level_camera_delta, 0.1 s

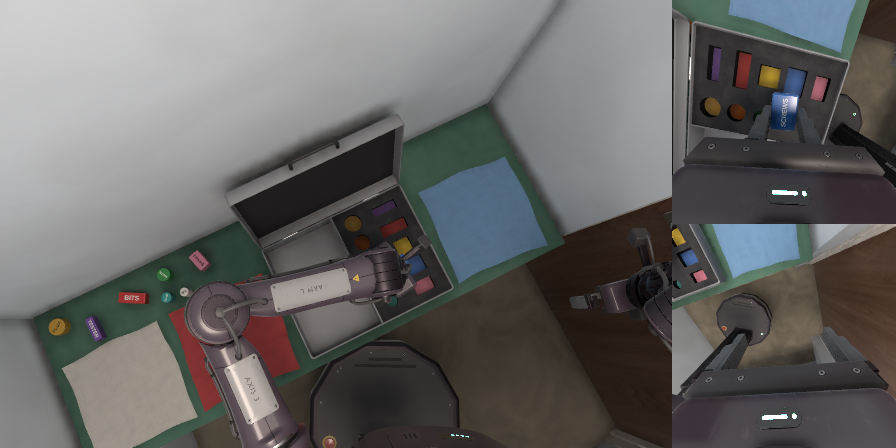R 505 977 43, 0 100 0, 97 0 24, 110. L 139 1181 115, 21 97 15, 56 0 -83, 35. Base. Camera 2110, 0 98 18, 100 0 0

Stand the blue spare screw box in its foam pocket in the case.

R500500500 L531511504500513500497 B500500500
